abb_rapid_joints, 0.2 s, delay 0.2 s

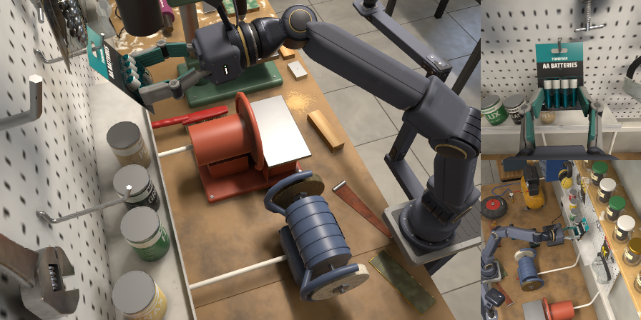R joints -15 18 -64 61 80 48 -57, 662 -164 1538, 100 0 -9, 0 -100 0, 60. Camera 638 271 1929, -13 -54 -83, -95 29 -4
MoveAbsJ [-15.4,18.4,-63.7,60.6,79.8,47.8,-56.8], vmax, fine, tool0;
g_MoveTo 60.3;

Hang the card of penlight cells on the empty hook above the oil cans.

MoveAbsJ [-8.5,21.5,-66.0,47.7,72.7,61.2,-42.6], vmax, fine, tool0;
g_MoveTo 51.1;
